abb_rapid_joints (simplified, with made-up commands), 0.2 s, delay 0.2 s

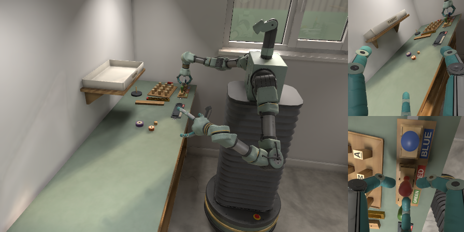R joints 54 52 -37 62 98 -115 -118, 542 -535 67, 7 -2 -100, -90 44 -7, 44, tips 0 -30 132, 26 15 132, -26 15 133. L joints -13 42 39 118 -93 78 -156, 408 357 240, 68 -71 -18, -71 -70 4, 142, tips 0 82 147, 71 -41 147, -71 -41 147. Torso joints 377. Base. Camera 301 1469 875, 14 -87 -48, -99 -17 2
T_ROB_R: MoveAbsJ [53.6,52.2,-37.3,62.2,98.0,-115.3,-118.1], v10, fine, tool0;
T_ROB_R: g_MoveTo 44.2;
T_ROB_R: Set_thumb [0.0,-30.5,132.2];
T_ROB_R: Set_index [25.7,14.9,132.0];
T_ROB_R: Set_middle [-26.0,15.5,133.0];
T_ROB_L: MoveAbsJ [-12.6,41.9,39.0,118.5,-92.9,78.3,-155.7], v10, fine, tool0;
T_ROB_L: g_MoveTo 142.1;
T_ROB_L: Set_thumb [0.0,82.0,146.6];
T_ROB_L: Set_index [71.1,-41.0,146.5];
T_ROB_L: Set_middle [-71.1,-41.0,146.5];
Set_torso [377.0];
Set_base [0.0,0.0,0.0];

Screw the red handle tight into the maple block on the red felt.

T_ROB_R: MoveAbsJ [57.5,49.4,-38.2,54.9,99.5,-120.0,-126.9], v150, fine, tool0;
T_ROB_R: Set_thumb [0.0,-30.3,132.2];
T_ROB_R: Set_index [25.9,15.0,132.1];
T_ROB_R: Set_middle [-26.0,15.6,132.9];
T_ROB_L: MoveAbsJ [-12.6,41.9,39.1,118.6,-92.8,78.3,-155.7], v10, fine, tool0;
Set_base [0.1,0.0,0.0];
